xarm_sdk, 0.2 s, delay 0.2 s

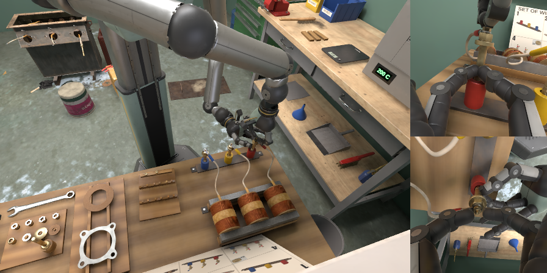R 480 139 121, -4 0 -100, -98 19 3, 9, tips 0 -15 129, 23 98 133, 0 13 131, -23 101 130. L 462 145 63, 94 -28 19, -30 -95 10, 0, tips 0 7 144, 23 -93 137, 0 -6 148, -23 -93 137. Base. Camera 728 -372 762, -46 44 -77, 67 74 3
right.set_servo_cartesian([479.8, 138.7, 121.1, 178.0, -0.5, -101.0])
right.set_gripper_position(64)
right.move_thumb(0.0, -14.6, 128.8)
right.move_index(23.0, 98.5, 132.8)
right.move_middle(0.0, 12.5, 130.8)
right.move_ring(-23.0, 101.2, 130.3)
left.set_servo_cartesian([462.0, 145.1, 63.3, 28.1, -77.8, 134.9])
left.set_gripper_position(0)
left.move_thumb(0.0, 7.0, 143.7)
left.move_index(23.0, -93.0, 136.8)
left.move_middle(0.0, -5.7, 147.9)
left.move_ring(-23.0, -92.9, 136.6)
base.move(0.0, 0.0, 0.0)

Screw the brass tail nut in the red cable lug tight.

right.set_servo_cartesian([481.3, 137.0, 120.2, 178.3, 1.0, -63.0])
right.set_gripper_position(65)
right.move_thumb(0.0, -14.5, 129.0)
right.move_index(23.0, 103.4, 128.0)
right.move_middle(0.0, 11.9, 130.7)
right.move_ring(-23.0, 101.8, 129.9)
left.set_servo_cartesian([468.4, 141.5, 64.6, 28.3, -77.8, 134.7])
left.set_gripper_position(2)
left.move_thumb(0.0, 3.4, 142.6)
left.move_index(23.0, -92.3, 136.9)
left.move_middle(0.0, 7.5, 142.6)
left.move_ring(-23.0, -92.3, 136.6)
base.move(0.0, -0.1, 0.0)
